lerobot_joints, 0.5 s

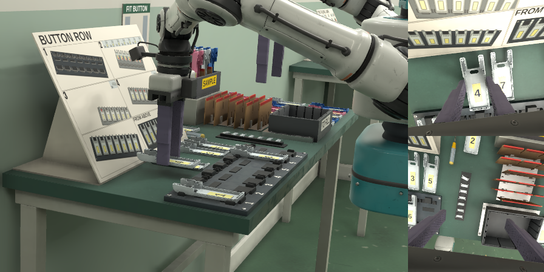R joints 119 60 -94 105 -70 107 -133, 410 -302 162, 0 0 -100, 0 -100 0, 128. L joints 116 24 -117 90 -66 75 -121, 489 112 35, 0 0 -100, 3 -100 0, 44. Torso joints 221. Base. Camera -23 1312 379, 34 -91 -22, -93 -36 6
{"right_j1.pos": 118.7, "right_j2.pos": 59.9, "right_j3.pos": -93.5, "right_j4.pos": 104.7, "right_j5.pos": -70.1, "right_j6.pos": 106.8, "right_j7.pos": -132.7, "right_grip.pos": 100, "left_j1.pos": 115.8, "left_j2.pos": 23.6, "left_j3.pos": -117.4, "left_j4.pos": 90.1, "left_j5.pos": -65.7, "left_j6.pos": 74.8, "left_j7.pos": -120.9, "left_grip.pos": 35, "t1.pos": 220.8, "forward.pos": 0.0, "left.pos": 0.0, "turn_left.pos": 0.0}

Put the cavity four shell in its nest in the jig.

{"right_j1.pos": 118.7, "right_j2.pos": 59.9, "right_j3.pos": -93.5, "right_j4.pos": 104.7, "right_j5.pos": -70.2, "right_j6.pos": 106.7, "right_j7.pos": -132.7, "right_grip.pos": 100, "left_j1.pos": 123.7, "left_j2.pos": 23.5, "left_j3.pos": -114.5, "left_j4.pos": 102.7, "left_j5.pos": -61.2, "left_j6.pos": 75.1, "left_j7.pos": -110.7, "left_grip.pos": 30, "t1.pos": 221.2, "forward.pos": 0.0, "left.pos": 0.0, "turn_left.pos": 0.0}
